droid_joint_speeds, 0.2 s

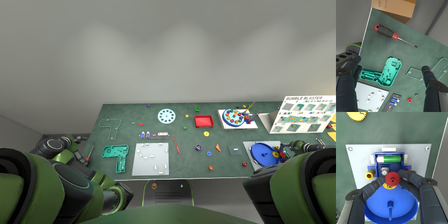R joints 74 32 66 38 -90 103, 308 -765 797, -2 0 -100, -99 -10 2, 27, tips 0 -22 145, 12 21 146, -12 22 146. L joints 58 -6 138 24 -98 153, 298 480 914, 1 0 -100, 94 34 1, 126, tips 0 75 145, 12 -74 147, -12 -74 147. Torso joints 569. Base. Head 0 54. Camera 104 -2 1565, 58 0 -81, 0 -100 0

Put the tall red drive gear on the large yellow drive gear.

[0.00, 0.00, 0.00, 0.00, 0.00, 0.00, 0.90, 0.000, -0.029, 0.010, 0.000, 0.027, 0.006, 0.000, 0.035, 0.012, 0.00, 0.00, 0.00, 0.00, 0.00, 0.00, 0.00, 0.000, 0.000, 0.000, 0.000, 0.000, 0.000, 0.000, 0.000, 0.000, 0.000, 0.000, 0.000, 0.00, 0.00, 0.00]
